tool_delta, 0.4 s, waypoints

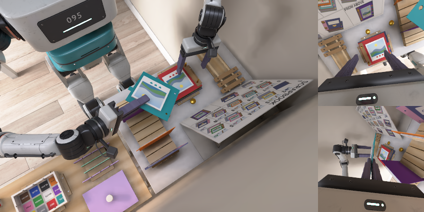R -23 613 234, 70 36 62, -27 93 -24, 5. L 165 718 421, -4 100 -9, -95 -7 -31, 101. Base. Camera 859, 4 94 33, 100 -4 0

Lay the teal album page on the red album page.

R500500540500500500495 L549576424483513554527 B500500500
